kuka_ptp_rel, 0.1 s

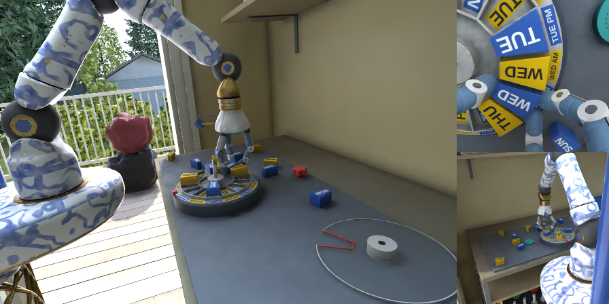R joints 20 32 -11 102 9 48 -50, 473 -215 75, 0 2 -100, 97 25 1, 34, tips 0 -48 146, 11 8 146, -11 8 145. Torso joints 490. Base. Camera 44 -768 318, 57 77 -29, 78 -62 -10

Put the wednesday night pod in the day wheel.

GRIP(57.2)
SET_thumb({thumb_x 0.0, thumb_y -5.9, thumb_z -1.2})
